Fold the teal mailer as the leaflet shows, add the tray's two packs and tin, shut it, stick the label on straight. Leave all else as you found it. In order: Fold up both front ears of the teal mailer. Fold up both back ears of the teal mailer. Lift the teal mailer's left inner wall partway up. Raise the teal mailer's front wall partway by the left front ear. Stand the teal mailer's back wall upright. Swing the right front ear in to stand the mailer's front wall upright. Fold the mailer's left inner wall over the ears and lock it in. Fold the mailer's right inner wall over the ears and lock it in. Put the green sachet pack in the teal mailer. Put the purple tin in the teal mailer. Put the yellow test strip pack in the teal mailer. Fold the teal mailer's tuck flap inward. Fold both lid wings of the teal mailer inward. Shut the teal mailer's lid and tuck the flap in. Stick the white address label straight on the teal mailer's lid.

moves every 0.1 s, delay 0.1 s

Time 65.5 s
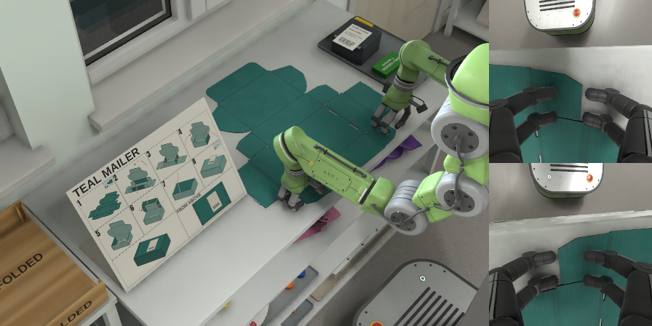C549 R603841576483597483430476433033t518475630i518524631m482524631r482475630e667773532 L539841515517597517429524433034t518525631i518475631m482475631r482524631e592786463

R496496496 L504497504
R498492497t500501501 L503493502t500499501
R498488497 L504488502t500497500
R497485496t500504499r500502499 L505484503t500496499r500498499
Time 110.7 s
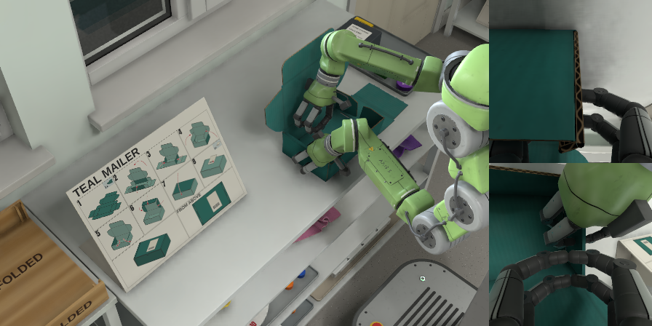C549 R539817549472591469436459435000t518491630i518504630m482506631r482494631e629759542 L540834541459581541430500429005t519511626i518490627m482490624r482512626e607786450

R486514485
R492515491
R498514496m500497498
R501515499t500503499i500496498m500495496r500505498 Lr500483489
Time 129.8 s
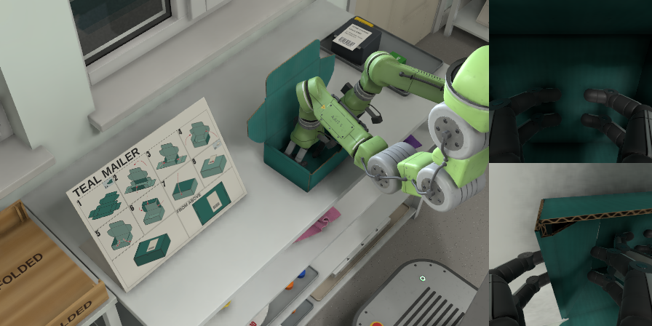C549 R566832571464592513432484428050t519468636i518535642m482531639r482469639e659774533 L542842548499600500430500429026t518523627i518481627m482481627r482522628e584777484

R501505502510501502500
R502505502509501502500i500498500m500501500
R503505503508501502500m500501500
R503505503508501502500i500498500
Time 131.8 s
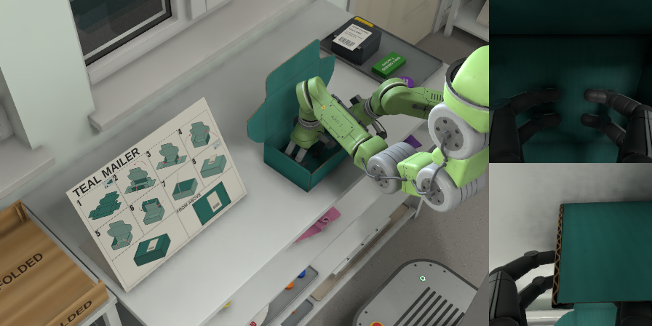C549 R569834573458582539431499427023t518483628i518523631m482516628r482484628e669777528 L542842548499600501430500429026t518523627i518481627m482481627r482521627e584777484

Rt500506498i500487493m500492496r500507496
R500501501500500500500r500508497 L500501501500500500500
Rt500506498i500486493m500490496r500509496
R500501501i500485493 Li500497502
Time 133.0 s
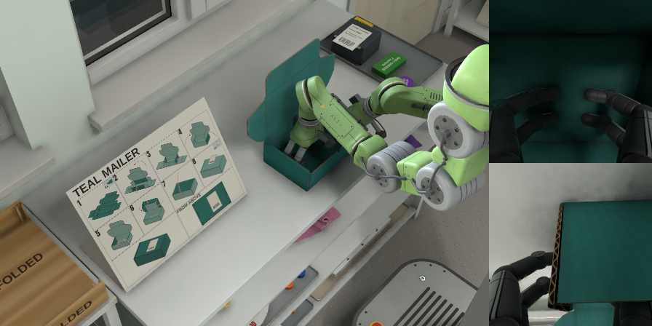C549 R569834574459582539431500428011t519487627i518515628m482512627r482487627e668777528 L541842549499600501430500429029t518523628i518478628m482478628r482522628e584776485

Rt500508495m500488493r500514491
Rt500508495i500493496m500488493
Ri500495498r500513491
Rm500488492r500514490 L503517493t500498503i500501503m500501502r500499502
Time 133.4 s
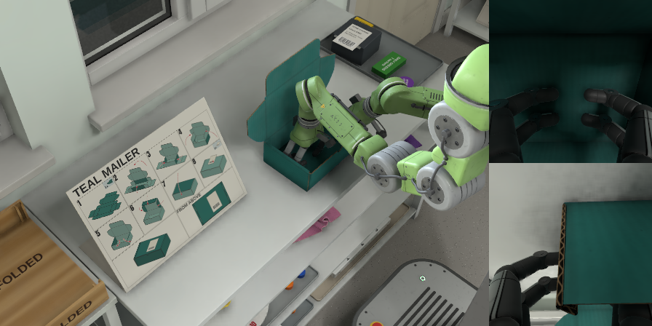C549 R569834574459582539431500427005t519489627i518511626m482510626r482489627e668777528 L541842549499600501430500429029t518523628i518478628m482478628r482522628e584776485

L500508489499499498500t500495501i500505501m500505500r500494500
Ri500495498 L497497484499498498500t500489500i500515498m500514498r500487498
Rt500507495i500495499 L497481488501498498500t500486496i500522492m500520492r500482493
L498464500505499496500t500485493i500523488m500522488r500480489
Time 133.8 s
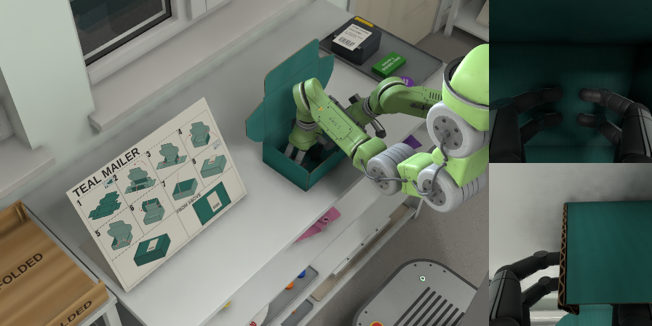C549 R568834574459582539431500427005t519490627i518511626m482511626r482489627e668777528 L540839545502600501431502428005t518512627i518491626m482490626r482510626e584776482

L502456509507500494500t500489494i500516491m500516491r500485491
L505456515508500492500t500506505i500495507m500496507r500503507
R501502500t499507495 L512466524509500491500t500502506i500498507m500498507r500502507
R500504500 L519476531510500490500t500499504i500499505m500499505r500500505
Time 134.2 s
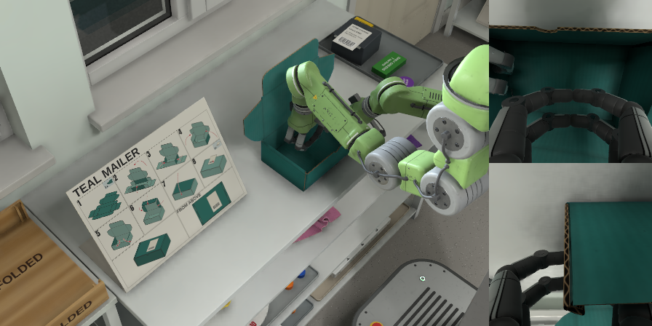C549 R569834574459582539431500427005t519490626i518511627m482511626r482489627e668777528 L543822553512598513432518429001t518511629i518494629m482493629r482508629e582770484

R500504499 L524485535510500490500t500496501i500502502m500503502r500497501
R501504499r500514490 L527489536510500491500t500495500r500496500
R501504499i500495499m500487491 L527494535509500492500t500497499i500504498m500504498r500496498
L526498532508500493500t500495497i500509495m500508495r500491495
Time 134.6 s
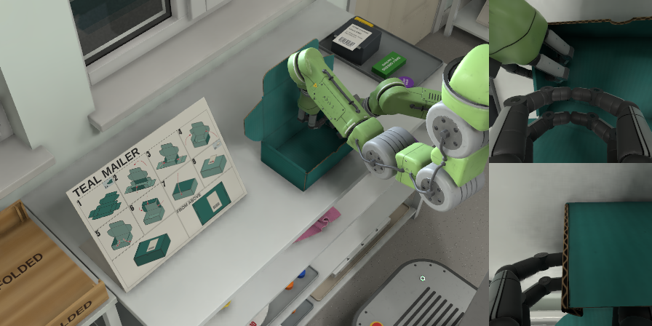C549 R568834574459582539431500428005t518490626i518511627m482511626r482489626e668778528 L554817569525593526436536433000t518507631i518494631m482494631r482507631e581767489

L523504528505499495500t500498499i500505498m500504498r500496498
L520510522t500498499i500504498
Ri500495499 L515513515501500500500
L509513509
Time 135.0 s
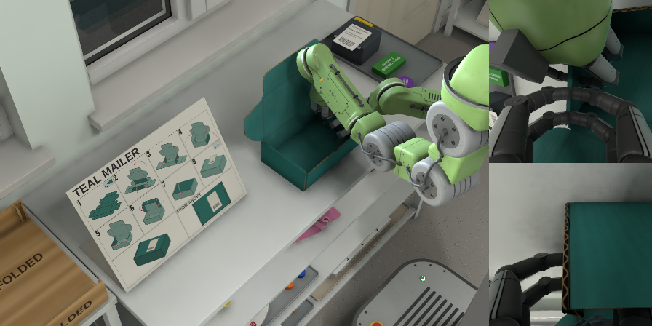C549 R568834574459582539431500428005t518490626i518512627m482511626r482489626e668778528 L563820579529591530438542434000t518507631i518495631m482494631r482506631e582768493

L505513503t500498499i500503498m500503498r500497498
R501504498r500514490 L501513500t500497498i500505496m500505496r500495497
L501516499t500491495i500515490m500515490r500486492
L501518499t500487492i500523483m500523483r500480486
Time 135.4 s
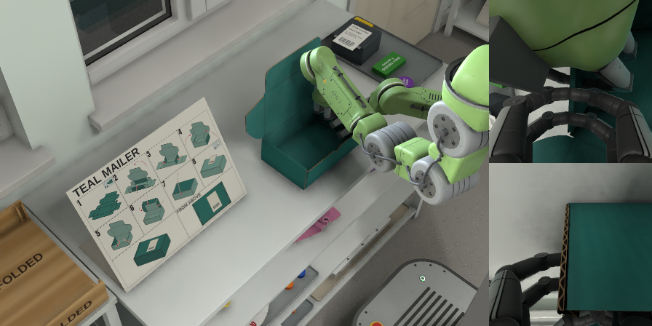C549 R568834574459582539431500428005t518490626i518512628m482511626r482489626e668778528 L564822580529591531438542434000t519505627i518494629m482493630r482505628e582769493

L501521498m500523484
L501523498t500489494i500521487m500520487r500481488
Ri500494498m500486490 L501523498m500521487
Lt500488494i500522487r500480488
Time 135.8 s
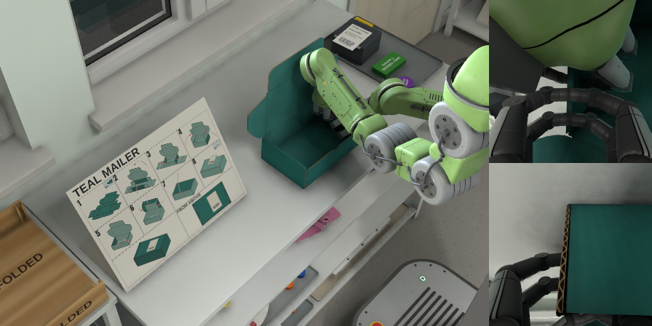C549 R569835574459582539431500428005t518490626i518512628m482511627r482489626e668778528 L564823580529590532438543435000t519505627i518494628m482494628r482505628e582769493

Rr500514489 Li500523487m500522486r500480487
Li500524486r500479487
Rt501506496i500495498m500488491r500512491 Lt500487493i500524485m500523485r500479486
Rt500502499i500498500m500495497r500506497
R500502497t500499500i500501500m500501500r500501500
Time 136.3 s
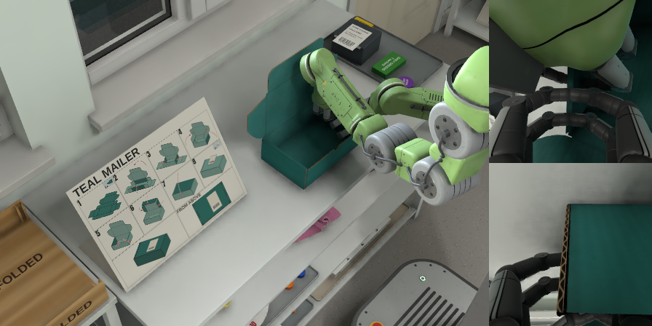C549 R569835574459582539431500428005t518490626i518512628m482511627r482489626e668778528 L564823580528590532438543435000t519504627i518494628m482494628r482505628e582769493

Rr500499500 Lt500489495i500522488m500521487r500480488
R498501499t500498500i500502500m500503501r500499500 Lt500491496i500519491m500518490r500483491
R498501500t500498500i500503500m500503500r500499499 Lt500492497i500517492m500516492r500486492
Rt500495501i500506500m500505500r500497499
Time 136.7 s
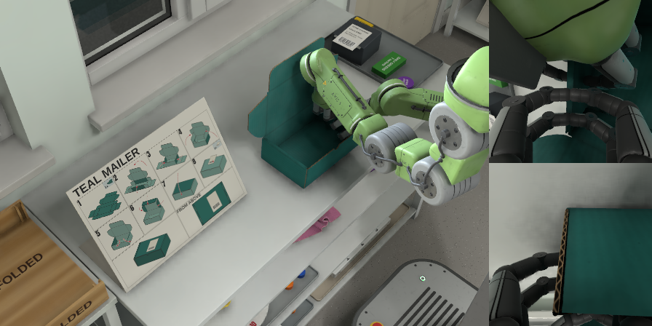C549 R569835573459582539431500428010t518487627i518513629m482512627r482486627e668778528 L564823580528590532438543435000t519504627i518494628m482494628r482505628e582769493

Rt500489502i500511501m500509502r500490501 Li500518492m500517491r500485492
Rt500490503i500512502m500509503r500488503 L501522497t500491496i500519491r500484491
Ri500511502m500507503r500492503 L501514498m500518490
Rm500504502r500498502 L502503498t500490496i500520490m500519489r500483490
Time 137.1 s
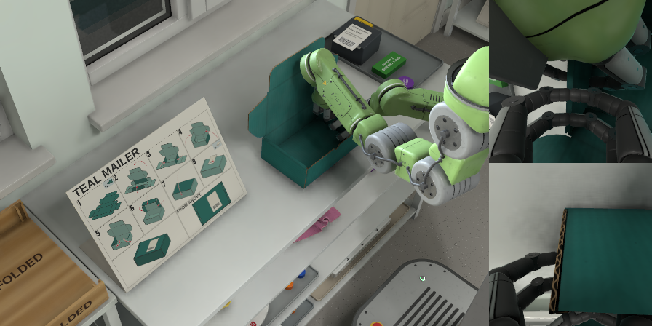C549 R569835573459582539431500428031t518477629i518524630m482521629r482476629e668778528 L563823580529590532438543435000t519504627i518494628m482494628r482504628e582769493

Ri500504501 L498492493t500490495i500521489m500520488r500482489
Ri500501500 L493482485t500489493i500521486r500481487
Rt500500501i500497500m500501500 L483476473499500502500t500488491i500521484m500521485r500480486
Ri500496499 L476480461497500503500t500487491i500522484r500480485
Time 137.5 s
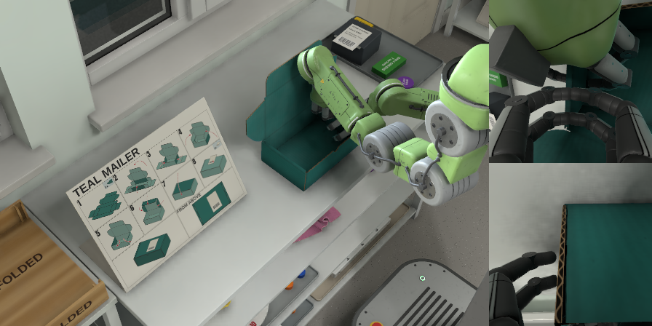C549 R568835574459582539431500428037t518475630i518529631m482524630r482475630e668778528 L561818576529591530438542434000t519505629i518496630m482495630r482505629e582768490

L471490456493500506500t500487490i500522483m500522484r500479484e496499486
R500499499t500499500i500499500m500502500r500498500 L469498456490501509500t500486490i500523482m500522483r500478484e497501489
R500494500 L468502457489501510500m500523483r500478484
R500486500t500498500 L468502457488500510500r500478484
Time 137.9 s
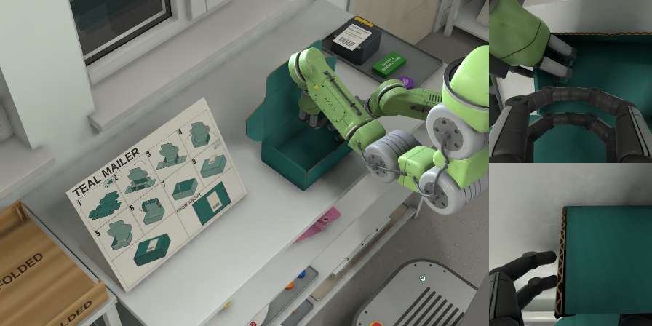C549 R568834573459582539431500428035t518475631i518526630m482525630r482475630e668777528 L548814557519596521434528431000t519505629i518496630m482495630r482505629e582768484

R501477500497500496500m500501500 L469502456488500511500t499489492i500519485m500519486r500482487
R501469499493500492500 L469502456488500511500t499493495i500514490m500513491r500487491
R501468498490500489500 L473509462490500509500t500498497i500507495m500507495r500493495
R501470499488500488500 L480517471493500506500t500502500i500501499m500500499r500500499
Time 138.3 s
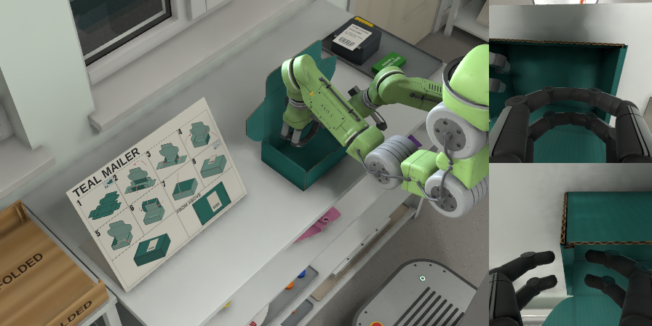C549 R569824573465588533431500427036t518473631i518526631m482526631r482474630e663773530 L534816539505600505431507428000t518506629i518496630m482495630r482505630e582769479

R502474499488500487500 L488519483496500504500i500500499
R504479498488500487500 L495516494498500502500t500501500
R505483497488500488500 L500514499
R505484496489500488500 L502514499t500498500i500504498m500504498r500497499
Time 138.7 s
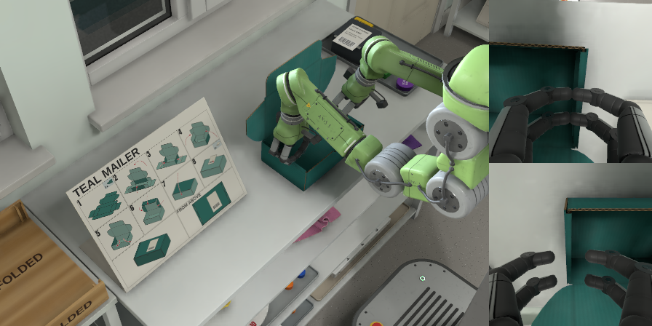C549 R570814572482597517431500427036t518473631i518526631m482526631r482474630e652764535 L529823533500600500431500428000t518508628i518495630m482493630r482506628e582772478

R505485496489500487500 L503519498t500493497i500513491m500514491r500489494
R503486497489500487500 L503524498t500487494i500521484m500522484r500481488
R501491499492500492500 L503525499t500486494i500523483m500523483r500480487
L503524499i500523485
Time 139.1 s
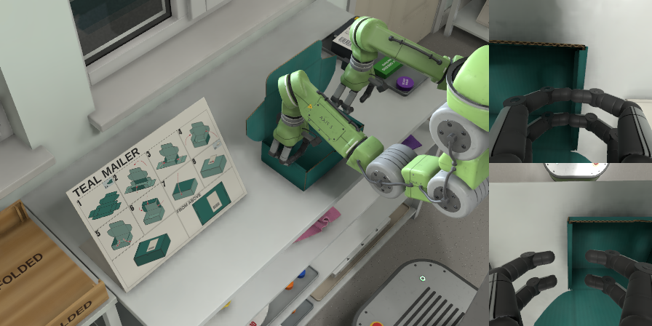C549 R573807569499600502431500427036t518473631i518526631m482526631r482474630e643756539 L528823533498600501431499428000t518506625i518495628m482493628r482505626e582772478

R497502502499500499500 L503515499
R497502502 L503503499m500522486r500479488
L504490496t500489496i500517490m500517490r500483491
L505476492t500496499i500506496m500507496r500493497
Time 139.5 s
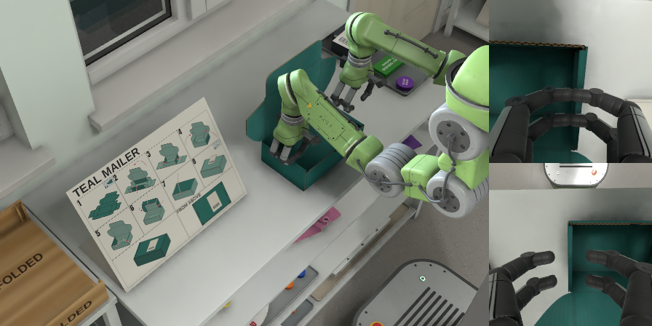C549 R572808570500600500431500427036t518473631i518526631m482526631r482474630e643756540 L529823533500600499431499428000t518506628i518496629m482495629r482505628e582771478

L507463486t500508502i500491501m500492501r500509502
L510460480t500515502i500483501m500484501r500517502
L507472485t500519503i500479501m500481501r500521502
L502489494
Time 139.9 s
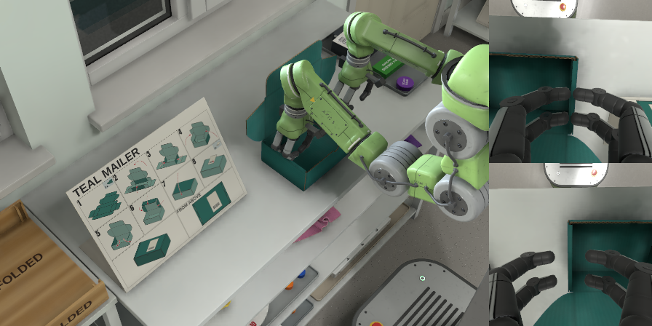C549 R573807570500600500431500427036t518473631i518526631m482526631r482474630e643755539 L531808527500600500431500428016t518517631i518485630m482484630r482515630e585765474

Li500492500
hold
hold
Lt500500499
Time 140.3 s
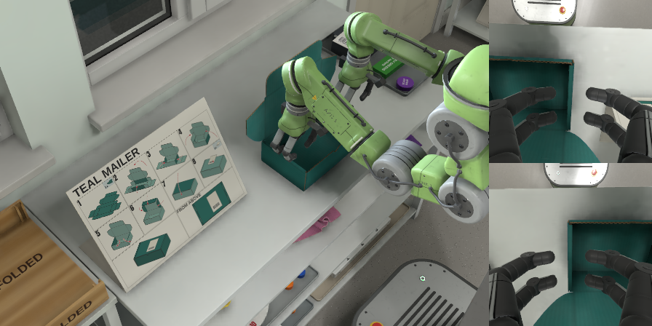C549 R572808570500600500431500427036t518473631i518526631m482526631r482474630e643755539 L531807527500600500431500428037t518527632i518474631m482474631r482526631e584765474

R502499498
R503498498 L503498498
R503498498 L503498498
hold
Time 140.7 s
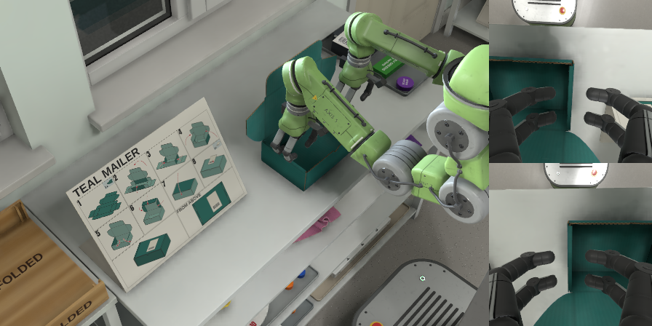C549 R573807569500600500431500427036t518473631i518526631m482526631r482474630e643755539 L532807526500600500431500428037t518527631i518474631m482474631r482527631e585765474

R502500499
hold
hold
Ri500501501m500501501r500499501
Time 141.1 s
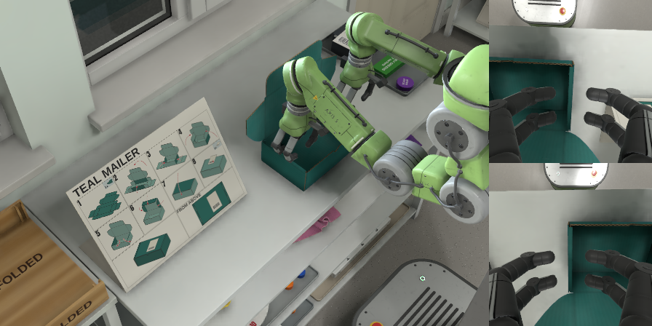C549 R573807569500600500431500427037t518473631i518526631m482527631r482473631e644755539 L532807526500600500431500428037t518527631i518474631m482474631r482527631e585765474

Rt500494507i500507507m500507507r500493507
Rt500482514i500522515m500522515r500478515
Rt500464515i500532515m500532515r500468515
Rt500464508i500534508m500534508r500466508
Rt501476501i500522502
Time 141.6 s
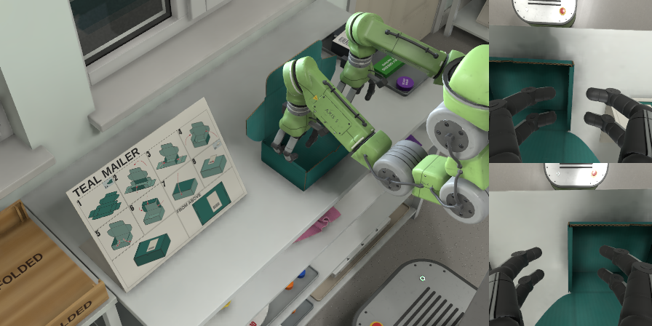C549 R573807569500600500431500427105t518439648i518560648m482560648r482440647e644755539 L532807526500600500431500428037t518527631i518474631m482474631r482527631e585765474

Rt501487499i500514499m500514499r500486499
hold
hold
R520500520500501500500e508508504 L493499484e499499501
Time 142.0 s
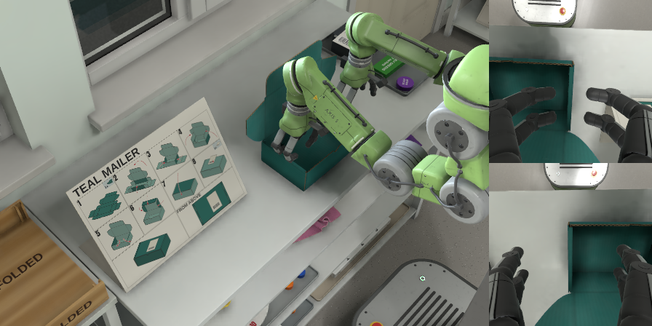C549 R573807569500600500431500427126t519426647i518574647m482574647r482426646e644755539 L532807526500600500431500428037t518527631i518474631m482474631r482527631e585765474

R538500541500503500500t500503500i500497500m500497500r500503500 L485499468e501501488
R543501550500511500500t500506502i500492503m500492503r500508503 L483499461500501500500
R540501552500519500500t500502500i500499500m500498500r500502500 L483498461
R534503550501525499500t500503499i500497499m500497499r500504499 L483499461
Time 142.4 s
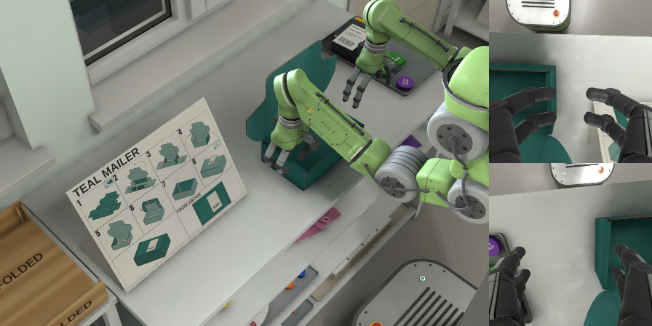C549 R590808589500600499421499439123t519430648i518569648m482569648r482431648e651758543 L525807511501600500430501428037t518527631i518474631m482474631r482527631e585765468

R527503547501530499500t500505499i500496499r500502499 L484499465500501501500e499498491
R522503544501532500500t500503499i500497499m500497499r500503499e499499519 L490500478
R520503540501532500500t500505500i500497500m500496500r500504500e498499519 L497500492
R519503538501531500500t500504500i500496500m500495500r500505500e498497520 L501499499499500500500
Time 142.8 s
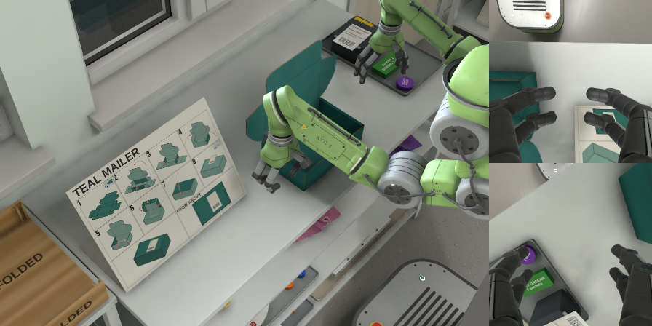C549 R600810608500600499402500481114t519435647i518565647m482566647r482435647e651757551 L520807501500600501430501429037t518527631i518474631m482474631r482527631e585765466

R518502538501531500500t500505500i500494500m500493500r500507500e497495521
R518503537501531500500t500509500i500490500m500495500r500505500e497495522
R517502537501531500500t500509500i500495500m500493500r500506500e497494523
R517502537501531500500t500507500i500496500r500505500e498493524
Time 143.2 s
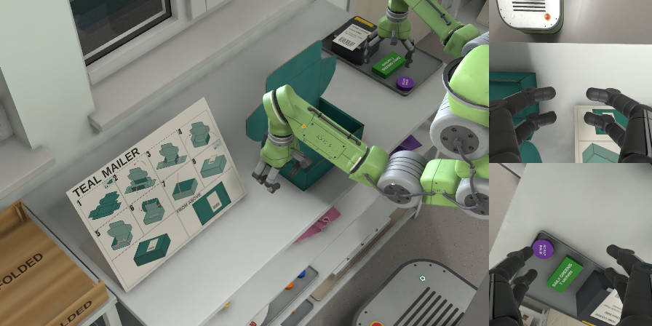C549 R608811625500600499404500527096t519445647i518557647m482558647r482442647e650754561 L520806501500600500430500429037t518527631i518474631m482474631r482527631e585765466

R517503537501531499500t500505500i500494500m500493500r500507500e498493525
R517503537501531500500t500505500i500490500m500495500r500510500e498493526
R516502534501529500500t500506500i500496500m500495500r500505500
R510500521501518500500i500496500m500495500r500505500
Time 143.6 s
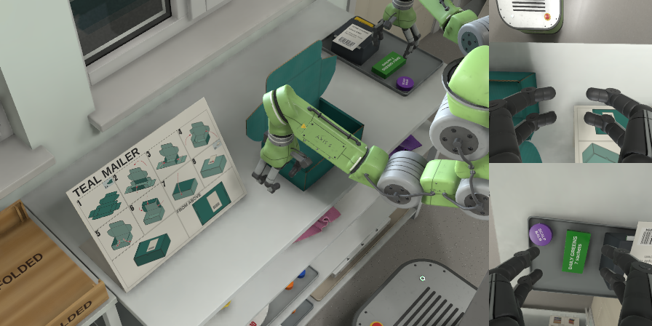C549 R615813641500600499426501567081t519451647i518549647m482551647r482451647e649751572 L520806501500600500430500429037t518527631i518474631m482474631r482527631e585765466

Rt500499500i500497500m500495500
Rt500499500m500496500
Rt500501500
R500499498501500500500t500505500i500491500m500491500r500510500 L500500499
